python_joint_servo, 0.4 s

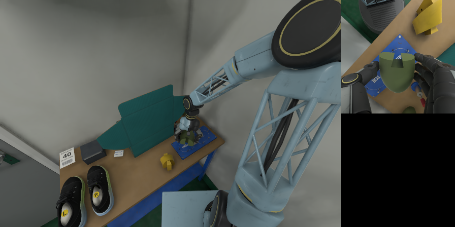R joints 27 21 41 131 -17 39 -49, 491 85 118, -10 4 -99, 26 96 1, 89, tips 0 -59 176, 30 48 178, 0 53 178, -30 54 178. Torso joints 517. Base. Camera 22 202 811, 71 -2 -71, -2 -100 0
arm.servo_j([0.463, 0.371, 0.708, 2.293, -0.288, 0.676, -0.848])
arm.gripper.move(0.089)
arm.move_thumb(0.000, -0.059, 0.176)
arm.move_index(0.030, 0.048, 0.178)
arm.move_middle(0.000, 0.053, 0.178)
arm.move_ring(-0.030, 0.054, 0.178)
torso.move(0.517)
base.move(0.000, 0.000, 0.000)

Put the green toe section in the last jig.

arm.servo_j([0.473, 0.446, 0.516, 2.223, -0.257, 0.609, -0.585])
arm.gripper.move(0.075)
arm.move_thumb(0.000, -0.037, 0.174)
arm.move_index(0.030, 0.039, 0.177)
arm.move_middle(0.000, 0.038, 0.177)
arm.move_ring(-0.030, 0.038, 0.177)
